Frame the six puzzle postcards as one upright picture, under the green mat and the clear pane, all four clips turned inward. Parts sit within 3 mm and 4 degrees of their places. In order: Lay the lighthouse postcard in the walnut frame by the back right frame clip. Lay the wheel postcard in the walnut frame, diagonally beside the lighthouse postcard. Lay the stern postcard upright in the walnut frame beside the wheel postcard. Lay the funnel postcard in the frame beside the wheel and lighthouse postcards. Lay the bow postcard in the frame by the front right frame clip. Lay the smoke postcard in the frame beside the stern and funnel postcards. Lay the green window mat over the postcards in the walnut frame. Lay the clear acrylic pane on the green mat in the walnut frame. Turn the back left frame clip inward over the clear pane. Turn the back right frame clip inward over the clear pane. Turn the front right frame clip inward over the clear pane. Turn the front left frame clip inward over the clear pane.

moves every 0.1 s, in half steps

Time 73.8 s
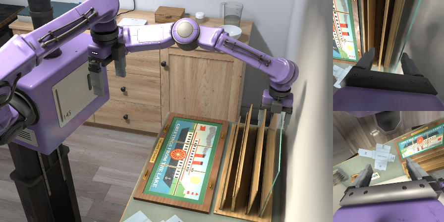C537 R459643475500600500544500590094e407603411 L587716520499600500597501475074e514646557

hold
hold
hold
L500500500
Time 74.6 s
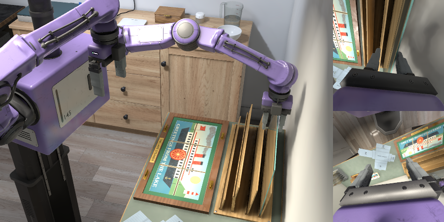C537 R459643475500600500544500590094e407603411 L587717520500600500597500475044e514646557

L498500500500498500460
L498500500500500500486
hold
hold
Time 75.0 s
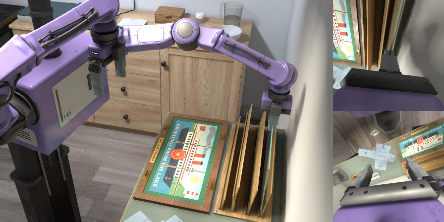C537 R459643475500600500544500590094e407603411 L587717520500600500597500475003e514646557

hold
L498490500
L498472502498500498500
L494442501
L491408502499500494500e489446533
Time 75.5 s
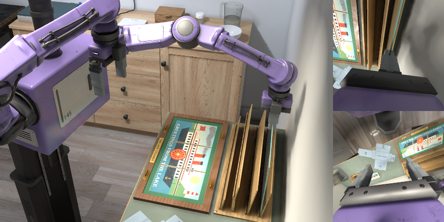C537 R460643475500600500544500590094e407603411 L587714520501600500597499475003e513643559

L485382503499500494500
L485366503498500491500
L483366505
L483374505497500493500
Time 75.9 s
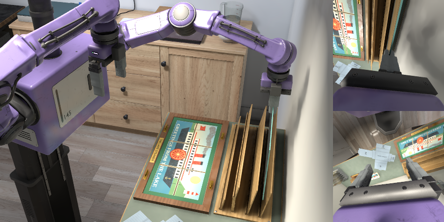C537 R459643475500600500544500590094e407603411 L585696520504600499597495475003e511633564

L468394508
L449422512500500500500
L418452520501500504500
L388478528502500511500e461454592
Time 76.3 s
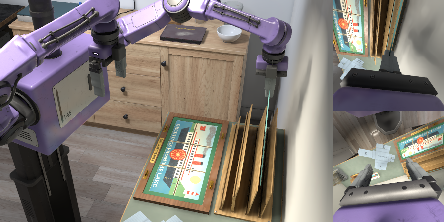C537 R460643475500600500544500590094e407603411 L579682522505600499597495476003e506624570

L367500534502500513500
L356518536503502517500
L356536536504502519500
L358550534504502521500
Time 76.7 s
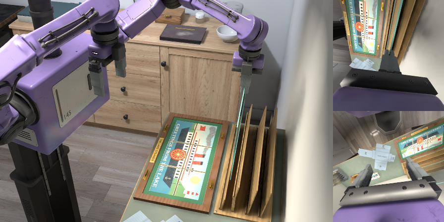C537 R459643475500600500544500590094e407603411 L558683528498600500597502475003e499618586

L363562533506500522500e471506572
L365568534506500522500e476516569
L365572534506500522500
L366574534506500522500
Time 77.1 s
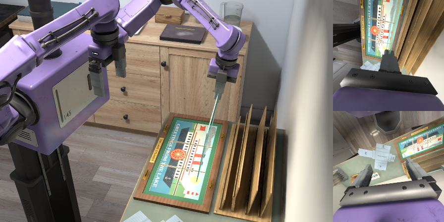C537 R459643475500600500544500590094e407603411 L537694533488599504596513476003e495620597

L367574534505500524500
L367574534505502524500
L373574531504502521500e489532543
L384578527504500519500e494534538
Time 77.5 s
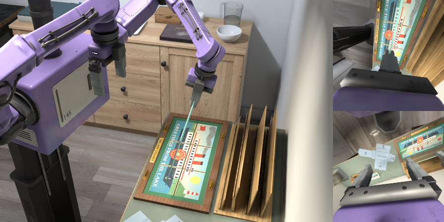C537 R459643475500600500544500590094e407603411 L517705538477597506594524476003e492623604

L408574522503500515500e503536525
L435570517e508530512
L461552510e509522504
Le508514500
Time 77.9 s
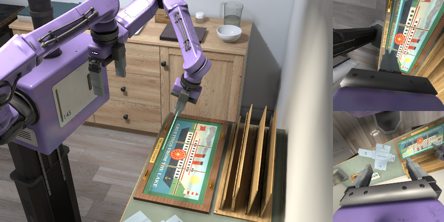C537 R459643475500600500544500590094e407603411 L505717541471595507592530476003e493628608

L492512500
hold
hold
hold
L498504502502500502500
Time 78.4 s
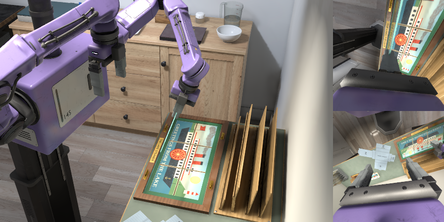C537 R459643475500600500544500590094e407603411 L504719541471595507592530476003e493629608

L497512504
hold
L498510502502500502540
L498504500502500502540
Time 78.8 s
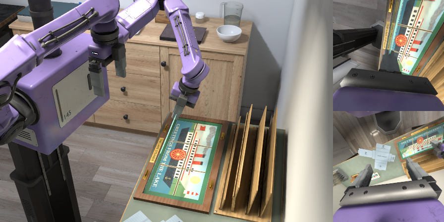C537 R459643475500600500544500590094e407603411 L504721542470595508592531476008e494630607

L498502500500500500536
L498500500500500500500
L500500500
L513506497
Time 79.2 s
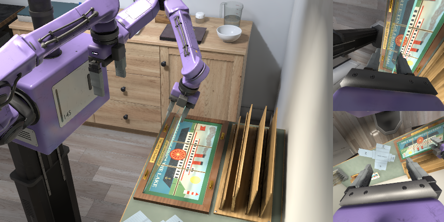C537 R459643475500600500544500590094e407603411 L503721542470595508592531476044e494629607

L530514492
L554528486
L569540481
L580554480e546524446
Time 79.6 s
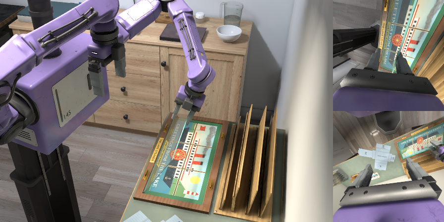C537 R459643475500600500544500590094e407603411 L510724540469595508592532476044e498630602

L584566478
L582576480
L575584481
L567590483
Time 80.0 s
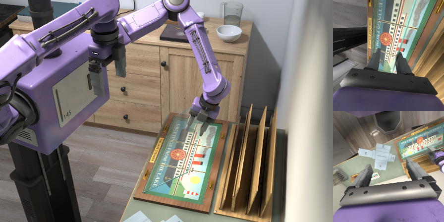C537 R459643475500600500544500590094e407603411 L523735537469595508592532476044e506635592

L560592484
L549588488
L538582492e524556460
L528576493
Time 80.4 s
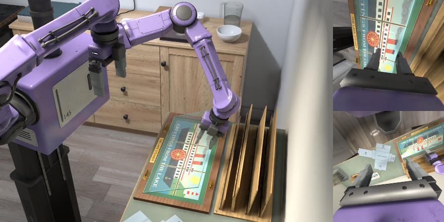C537 R459643475500600500544500590094e407603411 L531749534469595508592532476044e511643583

L519570496
L515562497
L511552498
L513536497
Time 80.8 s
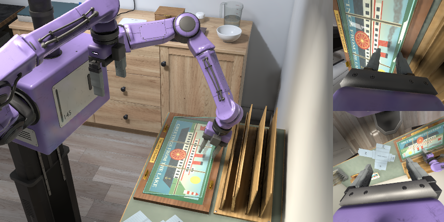C537 R459643475500600500544500590094e407603411 L534759534469595508592532476044e513651579

L515518497
L517506495
L515500495
hold
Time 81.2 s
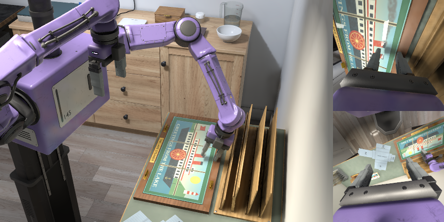C537 R459643475500600500544500590094e407603411 L536762533469595508592532476044e514653576

L506500499
hold
hold
hold
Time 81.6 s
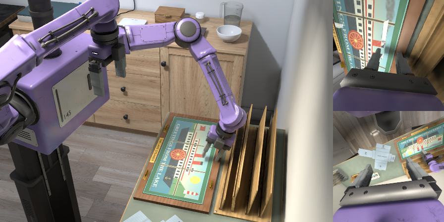C537 R459643475500600500544500590094e407603411 L537762533470595508592532476044e514653576

L498484502
L497470504498500500497
L503458517499500496500
L511460535498500491493
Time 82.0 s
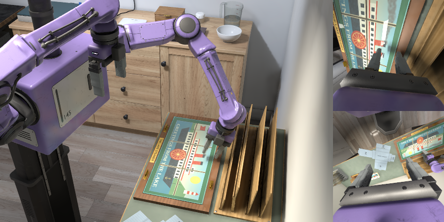C537 R459643475500600500544500590094e407603411 L537758534471595508592530476035e513650578

L528470563495500483500e480476569
L542484586493500476494e472484586
L554494605491500472500e464492599
L558500614492500470496e457496599
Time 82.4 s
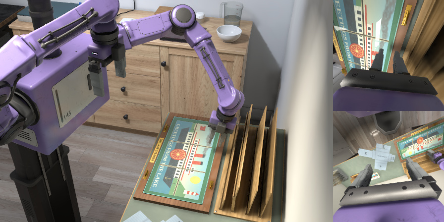C537 R459643475500600500544500590094e407603411 L544755547483598504595518475025e510647590

L557502612492500470500e456506593
L551506602493500472500e457510583
L539518577495500476500
L528534555497500483500
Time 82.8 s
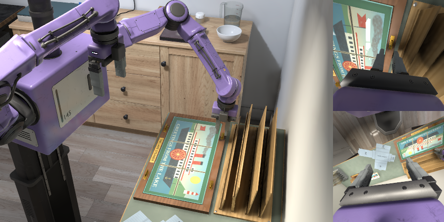C537 R459643475500600500544500590094e407603411 L551756562497600500597503475025e503648603

L516544530
L507548514
L503534505
hold
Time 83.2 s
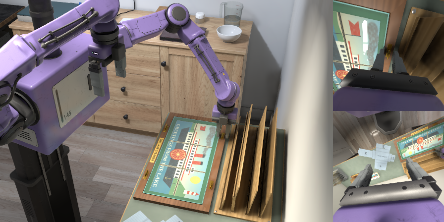C537 R459643475500600500544500590094e407603411 L553763565500600500597500475025e504651603

L500506500
hold
hold
hold
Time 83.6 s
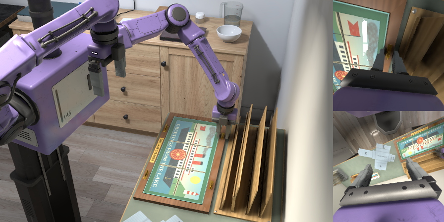C537 R459643475500600500544500590094e407603411 L553763565500600500597500475025e504651603

L500500500500500500489
L500500500500502500474
hold
L500498500500496498500
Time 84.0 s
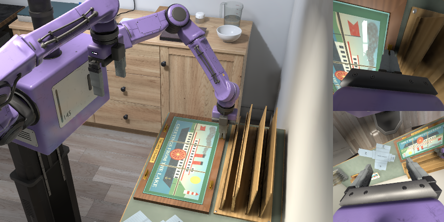C537 R459643475500600500544500590094e407603411 L553763565500600500597500475004e504651603

L500498500500470500500
L500500500500436500500e504492493
L500500500500398500500
L500500500500372500500e508482483
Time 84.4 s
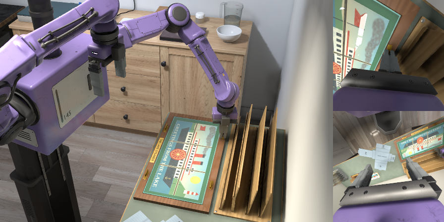C537 R459643475500600500544500590094e407603411 L553763565500600500600500509004e504650602

L500500500500356500500
L500500500500352500500
L500500500500354500500e513474468
L500500500500364500500
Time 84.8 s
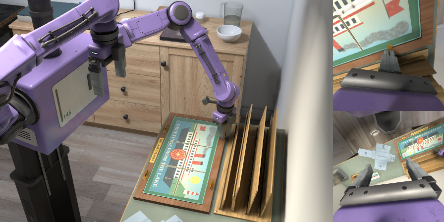C537 R459643475500600500544500590094e407603411 L553763565501600500564500577004e506646598

L500500500500392500500
L500500500500422500500e506488483
L500500500500454502500
L500500500500476502520
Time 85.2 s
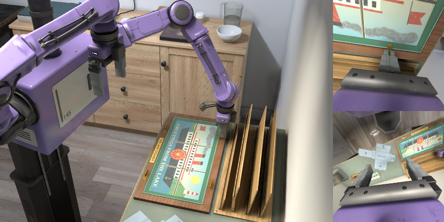C537 R459643475500600500544500590094e407603411 L553763565501600500527500596006e507644595

hold
hold
hold
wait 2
L500482500502500498500
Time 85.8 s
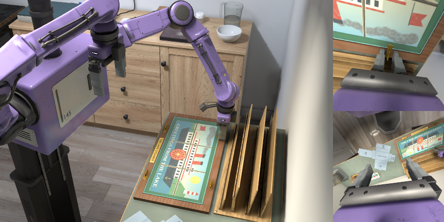C537 R459643475500600500544500590094e407603411 L553763565500600500524500597024e507644594

L498466498502502498500
L497450487502510498500
L490448469502520500500
L484460440500540500500
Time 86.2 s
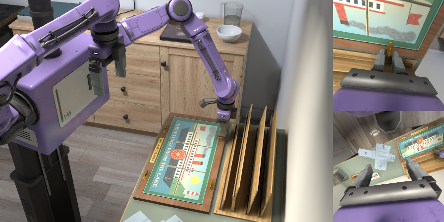C537 R459643475500600500544500590094e407603411 L552757564501600501528499596024e506640595

L475478411500558502500e510488469
L470492386500576502500e520500453
L467500371502586502500e525506440
L464500364500590500500e526510432
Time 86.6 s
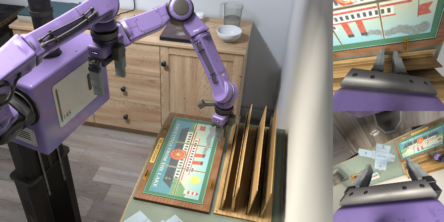C537 R459643475500600500544500590094e407603411 L549755548500600501559499580024e508638589

L463502364500592500500e525514428
L461500361500592500500e521514425
L461500361500592502500
L463500362500592502500
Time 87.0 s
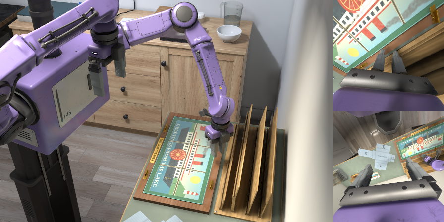C537 R459643475500600500544500590094e407603411 L543755527500600501591499542024e512640577

L465500362500592502500
L466502368500588500500e510528420
L468506379498580500500
L473520405498564500500
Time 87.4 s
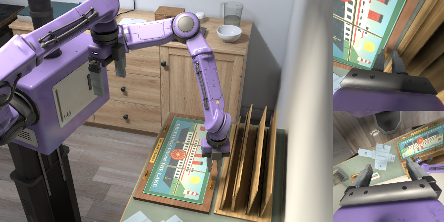C537 R459643475500600500544500590094e407603411 L537755506500600501600500495024e514644564

L481534433498546500500
L489546463
L495548483500512500500
L499536496
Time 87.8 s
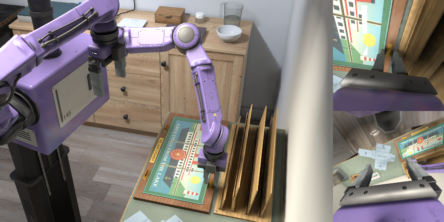C537 R459643475500600500544500590094e407603411 L535761497500600501597500475024e514650556

hold
L500506500
hold
hold
